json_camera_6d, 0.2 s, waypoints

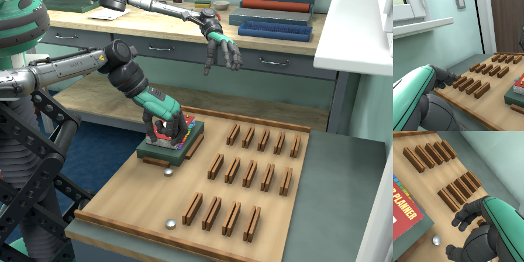R -75 15 876, -5 85 53, 100 7 -2, 31, tips 15 24 124, 24 70 125, 7 70 126, -10 40 66, -21 39 60. L 66 -193 1177, -10 99 -12, -58 4 81, 96, tips 15 12 123, 21 -106 124, 4 -106 125, -13 -107 122, -28 -104 102. Base. Camera 580, 0 -86 -52
{"right": {"position": [-0.075, 0.015, 0.876], "rotation": [0.054, -0.525, 0.850, 0.998, 0.067, -0.022], "gripper": 0.031, "thumb": [0.015, 0.024, 0.124], "index": [0.024, 0.070, 0.125], "middle": [0.007, 0.070, 0.126], "ring": [-0.010, 0.040, 0.066], "little": [-0.021, 0.039, 0.060]}, "left": {"position": [0.066, -0.193, 1.177], "rotation": [-0.806, -0.156, -0.571, -0.583, 0.041, 0.811], "gripper": 0.096, "thumb": [0.015, 0.012, 0.123], "index": [0.021, -0.106, 0.124], "middle": [0.004, -0.106, 0.125], "ring": [-0.013, -0.107, 0.122], "little": [-0.028, -0.104, 0.102]}, "base": [0.000, 0.000, 0.000]}

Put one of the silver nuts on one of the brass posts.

{"right": {"position": [-0.072, 0.042, 0.891], "rotation": [0.021, -0.517, 0.856, 1.000, 0.001, -0.024], "gripper": 0.031, "thumb": [0.015, 0.025, 0.124], "index": [0.024, 0.070, 0.125], "middle": [0.007, 0.070, 0.126], "ring": [-0.010, 0.041, 0.065], "little": [-0.021, 0.039, 0.060]}, "left": {"position": [0.066, -0.193, 1.177], "rotation": [-0.806, -0.156, -0.572, -0.583, 0.040, 0.811], "gripper": 0.096, "thumb": [0.015, 0.012, 0.123], "index": [0.021, -0.106, 0.124], "middle": [0.004, -0.106, 0.125], "ring": [-0.013, -0.107, 0.122], "little": [-0.028, -0.104, 0.102]}, "base": [0.000, 0.000, 0.000]}
